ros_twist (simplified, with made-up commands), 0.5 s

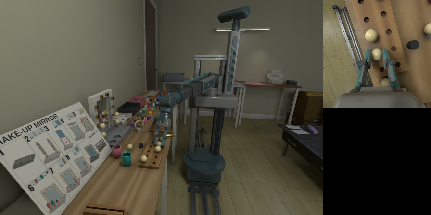R 795 -328 41, 45 -12 -88, -25 -97 0, 26. Base. Camera 1605 -189 492, -94 -15 -29, -16 99 1

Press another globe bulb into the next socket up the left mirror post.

twist: {linear: {x: 0.004, y: -0.043, z: 0.081}, angular: {x: -0.27, y: 0.11, z: 0.22}}
gripper: {position: 0.000}
cmd_vel: {linear: {x: 0.000, y: 0.000}, angular: {z: 0.000}}
